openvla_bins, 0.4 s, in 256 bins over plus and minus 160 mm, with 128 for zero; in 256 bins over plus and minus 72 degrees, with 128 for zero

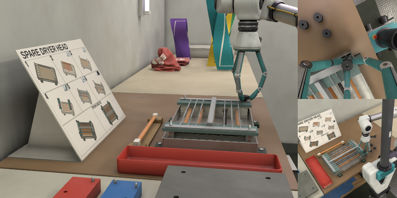R 304 -9 1259, 1 98 21, 38 19 -91, 25, tips 0 -19 199, 16 10 200, -17 9 200. Camera 325, 0 -98 -21

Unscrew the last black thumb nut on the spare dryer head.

128 128 127 127 53 112 10 128 136 125 119 122 124 138 123 124
